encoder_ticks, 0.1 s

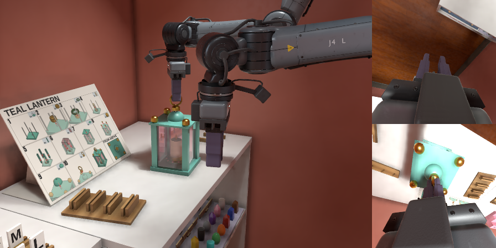R joints 19 -3 -1 72 -69 -93 -141, 490 -140 250, 0 0 -100, -54 84 0, 6. L joints -38 -5 4 125 27 -87 -21, 201 290 244, 0 0 -100, 22 -98 0, 24. Torso joints 786. Base. Camera -16 927 522, 39 -87 -30, -91 -40 0
2268,2009,2039,2863,1261,989,439,6,1617,1990,2093,3472,2359,1062,1811,24,786,0,0,2048

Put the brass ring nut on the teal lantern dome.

2268,2012,2033,2860,1263,994,440,0,1616,1990,2093,3472,2359,1062,1811,24,786,0,0,2048
